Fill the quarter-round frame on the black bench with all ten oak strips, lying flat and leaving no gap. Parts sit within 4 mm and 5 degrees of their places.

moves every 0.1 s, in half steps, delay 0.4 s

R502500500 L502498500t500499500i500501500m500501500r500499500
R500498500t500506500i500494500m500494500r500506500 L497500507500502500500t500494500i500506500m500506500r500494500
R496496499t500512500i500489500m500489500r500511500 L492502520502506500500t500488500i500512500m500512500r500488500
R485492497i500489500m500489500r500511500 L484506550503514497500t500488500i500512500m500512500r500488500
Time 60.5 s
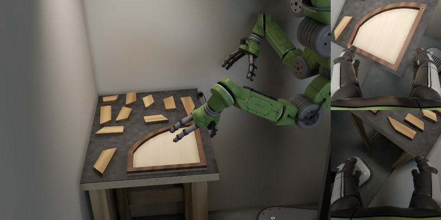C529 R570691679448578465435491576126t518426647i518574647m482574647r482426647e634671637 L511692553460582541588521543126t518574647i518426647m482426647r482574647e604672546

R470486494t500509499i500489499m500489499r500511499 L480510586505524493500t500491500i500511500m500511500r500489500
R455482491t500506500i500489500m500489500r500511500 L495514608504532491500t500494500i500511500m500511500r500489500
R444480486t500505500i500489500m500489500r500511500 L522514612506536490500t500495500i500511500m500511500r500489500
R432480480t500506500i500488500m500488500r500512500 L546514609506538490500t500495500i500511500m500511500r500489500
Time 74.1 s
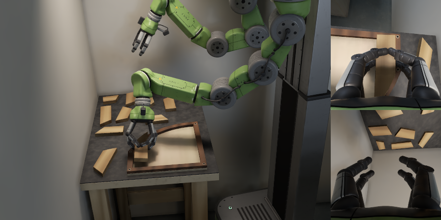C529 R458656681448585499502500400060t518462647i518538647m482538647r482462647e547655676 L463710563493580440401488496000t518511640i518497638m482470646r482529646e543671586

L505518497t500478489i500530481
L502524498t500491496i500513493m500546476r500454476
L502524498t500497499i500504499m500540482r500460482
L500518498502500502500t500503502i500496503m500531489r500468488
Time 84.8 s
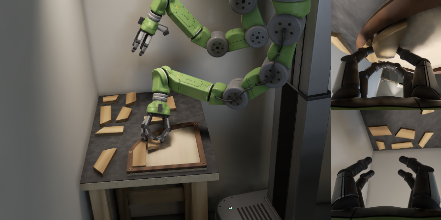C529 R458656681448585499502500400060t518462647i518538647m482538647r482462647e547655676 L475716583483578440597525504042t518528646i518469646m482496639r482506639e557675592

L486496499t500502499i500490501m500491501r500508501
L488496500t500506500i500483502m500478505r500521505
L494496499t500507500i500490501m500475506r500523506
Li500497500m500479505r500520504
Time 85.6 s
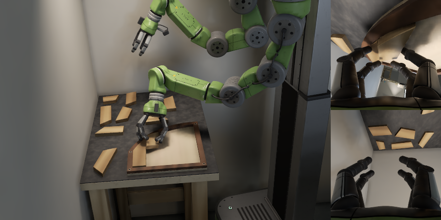C529 R458656681448585499502500400060t518462647i518538647m482538647r482462647e547655676 L471715583483578440597524504065t518540646i518459647m482477644r482524644e553673592

L506498499t500495499
L512494500r500501500
L512484500t500498500
L508472501
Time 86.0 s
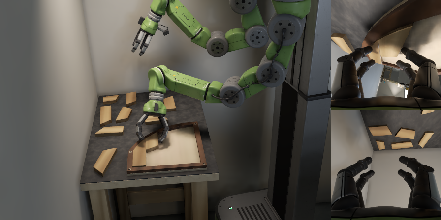C529 R458656681448585499502500400060t518462647i518538647m482538647r482462647e547655676 L471715583483578440597525504063t518542647i518462647m482465646r482535646e553673592

L506452513506502499500e495494505
L508444532515502497500t500501500i500499500m500498500r500502500e492486509
L514460566529504495500e490482510
L520486597542506494500
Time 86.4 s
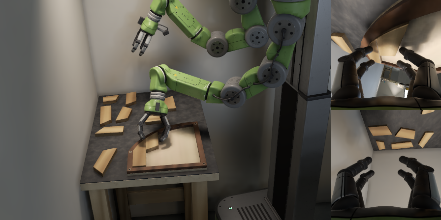C529 R458656681448585499502500400060t518462647i518538647m482538647r482462647e547655676 L473713583483578440597525504058t518537646i518463647m482464646r482536646e555674592

L523502614548506493500
L524504621552506491500
L526506623554506492500
L526508623556506492500
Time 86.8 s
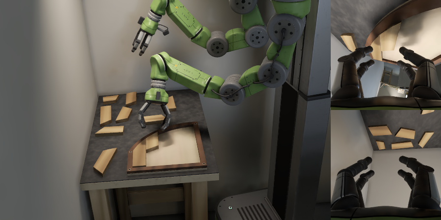C529 R458656681448585499502500400060t518462647i518538647m482538647r482462647e547655676 L474704592483585450597523505059t518538646i518463647m482463646r482537646e554671594

L526508621556504492500
L526508621556502494500
L524508622556502494500
L524510622556500494500
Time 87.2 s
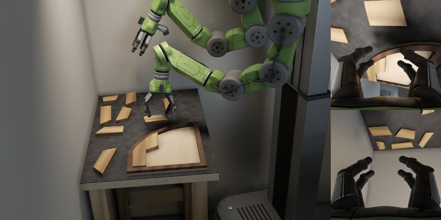C529 R458656681448585499502500400060t518462647i518538647m482538647r482462647e547655676 L479705619486598485599515507060t518538646i518462647m482462646r482538646e554668596

L525510617554500494500
L523510604548498495500
L515506572535498498500
Re498498500 L509502540522498500500e506518499
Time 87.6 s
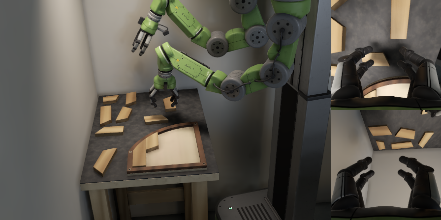C529 R458656681448585499502500400060t518462647i518538647m482538647r482462647e547655676 L484707646491596525599507509060t518538646i518462647m482462646r482538646e556669596

L505502517
L504500503
hold
hold
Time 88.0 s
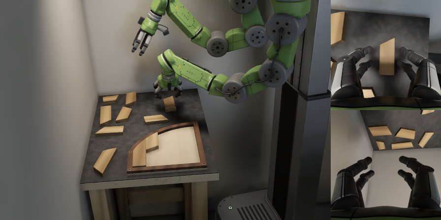C529 R458656681448585499502500400060t518462647i518538647m482538647r482462647e547655676 L488709669494584554599500511060t518538646i518462647m482462646r482538646e558672597

hold
hold
L502508498
L502520498
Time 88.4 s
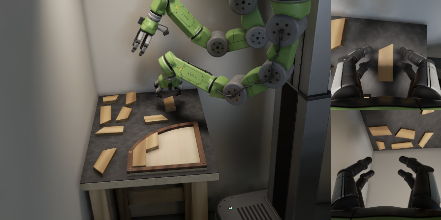C529 R458656681448585499502500400060t518462647i518538647m482538647r482462647e547655676 L489709672493581558599500512060t518538646i518462647m482462646r482538646e558674597

L502538498
L502548498t500497500i500503500m500503500r500498500
L503538496t500492500i500508500m500508500r500492500
L503522496t500488500i500512500m500512500r500488500
L502508498t500488500i500512500m500512500r500488500
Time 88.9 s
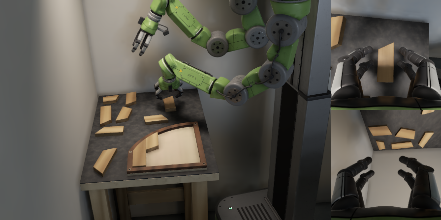C529 R458656681448585499502500400060t518462647i518538647m482538647r482462647e547655676 L489712672493581558599500512060t518538646i518462647m482462646r482538646e559674597

Lt500498499i500504499m500504499r500496499
Lt500490496i500517494m500519494r500481494
Lt500479491i500532485m500537484r500463485
Lt500470486i500542477m500548475r500452475
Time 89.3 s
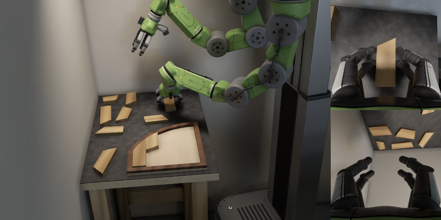C529 R458656681448585499502500400060t518462647i518538647m482538647r482462647e547655676 L489719671493581558599500512043t518529646i518470647m482469647r482531646e560676596

Lt500479489i500529483m500548475
Lt500492496i500511495m500544478r500456479
Lt500498499i500502500m500536485r500464485
Lt500505502i500494504m500527491r500473491
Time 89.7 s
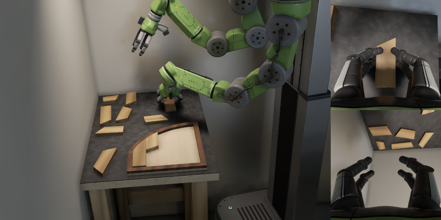C529 R458656681448585499502500400060t518462647i518538647m482538647r482462647e547655676 L489720671493581558599500512003t518512641i518494638m482471646r482530646e560676596

Lt500511504i500485507m500517496r500483496
L502496498t500517505i500477508m500507499r500493499
L502486498t500506502i500491503m500518495r500482495
L500470498t500490496i500513493m500533488r500467488
L500448490t500474488i500534480m500547476r500453476
L500436476500502502500i500530482m500548475r500453475
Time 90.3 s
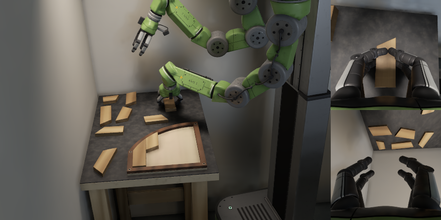C529 R458656681448585499502500400060t518462647i518538647m482538647r482462647e547655676 L489720671493581558599500512004t518514641i518494639m482470646r482530646e560676596

L497452442499502504500t500488495i500516492m500546476r500454477
L493476409501502506500t500496499i500505499m500539483r500461483
L491494386501502506500t500503501i500496503m500531489r500470489
R503498496 L491498376499502506500t500509503i500488505m500521494r500479494
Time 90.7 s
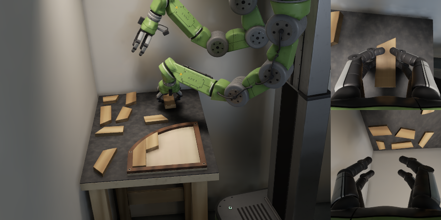C529 R458656681448585499502500400060t518462647i518538647m482538647r482462647e547655676 L489713671493581558599500512000t518510640i518496637m482471646r482530646e559675596

L489500372499504508500t500515504i500480507m500511497r500489498
L489500374499504508500t500513504i500482506m500510498r500491498
L489500374499502508500t500498499i500502499m500525492r500476493
L489500374497502507500t500481492i500525487m500541482r500460482
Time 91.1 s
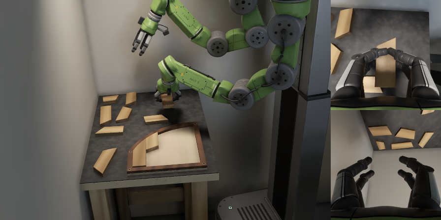C529 R458656681448585499502499400060t518462647i518538647m482538647r482462647e547655676 L487707653490580559599504510000t518510640i518498637m482471646r482530646e562676589

L489500374497502507500t500474488i500534480m500548475r500452475
L489502372499502508500t500482491i500525485m500547475
L489500372499502508500t500493497i500510496m500544479r500456479
L489498374499502508500t500499500i500501501m500536485r500464486
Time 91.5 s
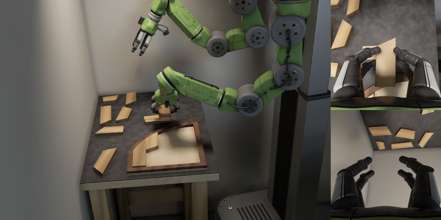C529 R458656681448585499502500400060t518462647i518538647m482538647r482462647e547655676 L484707626487580559599510509026t518523644i518481644m482470646r482530646e566677580

L489500374499502508500t500506502i500493504m500527491r500473491
L489502376499502508500t500512504i500484506m500517495r500483495
L490508388497502506500t500517506i500477508m500506499r500494499
L493512407497502506500t500505502i500492503m500519495r500481495
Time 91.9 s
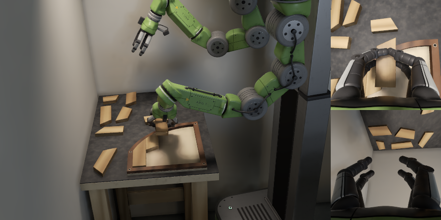C529 R458656681448585499502500400060t518462647i518538647m482538647r482462647e547655676 L481707598483579558598516507000t518509639i518499636m482471646r482530646e566676573

L497512442t500487495i500516492m500535486r500464486
L500510476t500473487i500535479m500547475r500452476
Lt500478489i500530482m500547475r500452475
L502500500t500490495i500514493m500546476r500454477
